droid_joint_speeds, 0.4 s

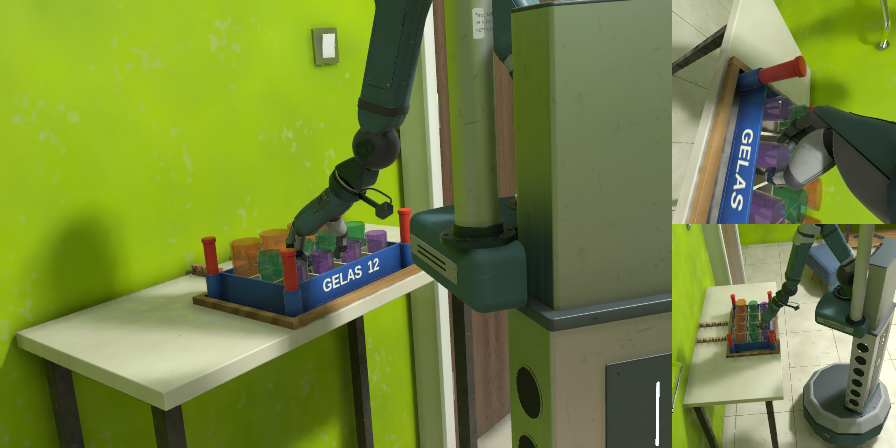R joints -45 19 144 -26 -49, 365 287 78, 50 -14 -85, 12 99 -9, 39, tips 15 20 124, 22 73 126, 4 74 125. Torso joints 612. Base. Camera -848 504 411, 96 -19 -22, -22 -97 -8

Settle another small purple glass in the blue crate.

[0.00, 0.00, 0.00, 0.00, 0.00, 0.78, 0.002, 0.022, -0.004, -0.002, -0.019, -0.004, 0.000, -0.006, 0.000, 0.000, 0.000, 0.000, 0.000]
